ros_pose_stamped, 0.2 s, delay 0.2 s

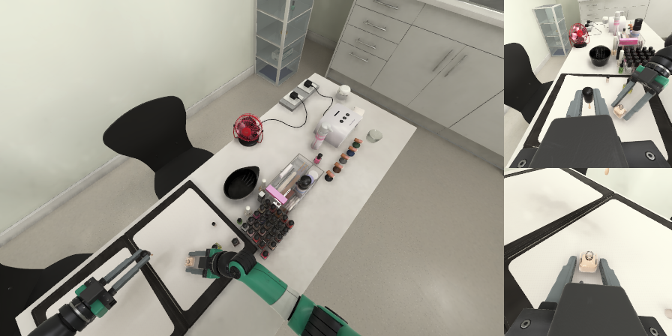R 329 185 30, 25 73 -63, 94 -33 0, 40. L 369 280 172, 58 -69 -43, -76 -65 0, 17. Base. Camera 261 -18 763, 44 -13 -89, -28 -96 0
right_pose: {position: {x: 0.3293, y: 0.1854, z: 0.0300}, orientation: {x: -0.737, y: -0.522, z: -0.349, w: 0.250}}
right_gripper: {position: 0.0400}
left_pose: {position: {x: 0.3694, y: 0.2803, z: 0.1718}, orientation: {x: 0.767, y: -0.356, z: 0.485, w: 0.225}}
left_gripper: {position: 0.0175}
base: {forward: 0.0000, left: 0.0000, turn_left: 0.000}

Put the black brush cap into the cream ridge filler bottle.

right_pose: {position: {x: 0.3315, y: 0.1914, z: 0.0277}, orientation: {x: -0.739, y: -0.525, z: -0.344, w: 0.245}}
left_pose: {position: {x: 0.3694, y: 0.2802, z: 0.1718}, orientation: {x: 0.766, y: -0.356, z: 0.485, w: 0.225}}
left_gripper: {position: 0.0000}
